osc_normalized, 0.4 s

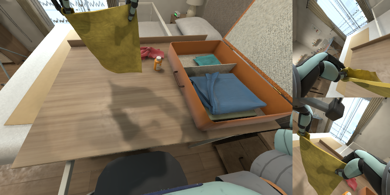R 554 -20 312, 7 33 -94, 98 14 12, 1, tips 13 34 104, 18 47 105, 3 48 105. L 567 161 323, 11 10 -99, -73 -67 -15, 2, tips 12 -34 104, 18 -48 105, 3 -48 104. Base. Head -9 46. Camera 170 -12 429, 54 -10 -84, -15 -99 3

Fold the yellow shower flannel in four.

[-0.002, -0.004, 0.032, -0.065, -0.034, -0.020, 1.00, 0.000, 0.000, 0.000, 0.000, 0.000, 0.000, 0.000, 0.000, 0.000, -0.016, 0.001, -0.025, -0.011, 0.014, 0.056, 1.00, 0.000, 0.000, 0.000, -0.002, 0.007, 0.002, 0.003, 0.006, -0.001, 0.000, 0.000, 0.000, 0.000, 0.000]
